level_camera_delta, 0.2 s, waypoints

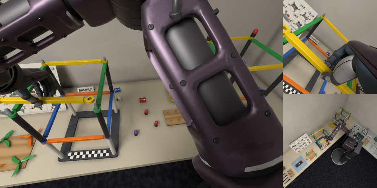R -269 280 246, 0 100 0, -11 0 99, 10, tips 13 27 105, 18 49 106, 3 48 105, -11 46 103, -22 46 91. Base. Head -23 47. Camera 1480, 0 73 68, 100 0 0

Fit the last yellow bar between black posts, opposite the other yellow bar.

R501516502500492502490t498514495i499493498m500498498r500496498l500500500 B500500500 E500501
